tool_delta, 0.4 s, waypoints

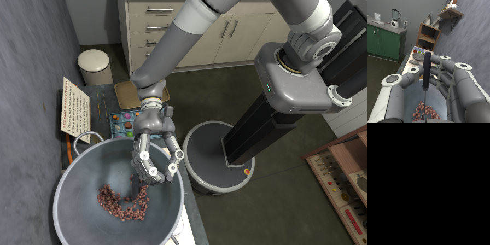R 31 512 132, 19 15 -97, -93 -28 -22, 9, tips 0 -22 175, 30 11 178, 0 11 178, -30 11 177. Base. Camera 950, 16 86 49, 98 -18 0

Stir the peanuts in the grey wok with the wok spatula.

R536490498495519508491t500529486i500484493m500483492r500485494
